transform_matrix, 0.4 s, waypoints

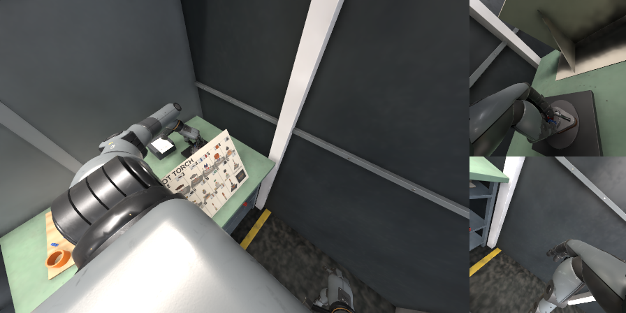R 293 -197 834, 1 1 -100, 100 0 1, 96, tips 17 -13 122, 29 106 123, 6 107 125, -18 107 121. L 434 625 876, 10 8 -99, -61 79 0, 10, tips 17 -33 124, 24 -58 125, 6 -60 124, -13 -41 60. Base. Head 40 52. Camera 107 49 1545, 48 40 -78, 64 -77 0
right matrix: -0.001 1.000 0.008 0.293 1.000 0.001 0.008 -0.197 0.008 0.008 -1.000 0.834; gripper: 0.096; thumb: 0.017 -0.013 0.122; index: 0.029 0.106 0.123; middle: 0.006 0.107 0.125; ring: -0.018 0.107 0.121
left matrix: -0.782 -0.614 0.104 0.434 -0.609 0.789 0.080 0.625 -0.131 -0.001 -0.991 0.876; gripper: 0.010; thumb: 0.017 -0.033 0.124; index: 0.024 -0.058 0.125; middle: 0.006 -0.060 0.124; ring: -0.013 -0.041 0.060
base: 0.000 0.000 0.000
head: 0.698 0.900

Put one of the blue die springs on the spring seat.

right matrix: -0.001 1.000 0.008 0.294 1.000 0.000 0.008 -0.197 0.008 0.008 -1.000 0.834; index: 0.029 0.106 0.124
left matrix: -0.783 -0.614 0.102 0.433 -0.608 0.790 0.080 0.624 -0.130 0.000 -0.992 0.878; gripper: 0.011; middle: 0.006 -0.063 0.126
